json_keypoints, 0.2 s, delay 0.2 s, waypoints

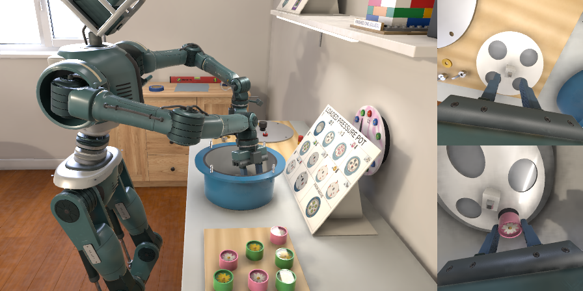R 531 -34 54, 17 -21 -96, 79 61 1, 45. L 459 309 93, 0 1 -100, 19 -98 -1, 42. Base. Camera 534 -1089 635, -10 91 -39, 99 12 1
{"right": {"points": [511.1, -8.8, 169.2, 505.6, -53.6, 53.4, 556.8, -14.0, 53.7]}, "left": {"points": [459.6, 308.0, 213.3, 465.0, 278.3, 93.1, 453.1, 338.9, 93.5]}, "base": [0.0, 0.0, 0.000]}

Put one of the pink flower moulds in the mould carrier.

{"right": {"points": [509.6, -8.9, 152.9, 498.8, -57.9, 37.2, 560.6, -10.6, 37.6]}, "left": {"points": [459.5, 307.4, 213.9, 464.9, 277.8, 93.7, 453.1, 338.3, 94.1]}, "base": [-0.5, 0.1, 0.000]}
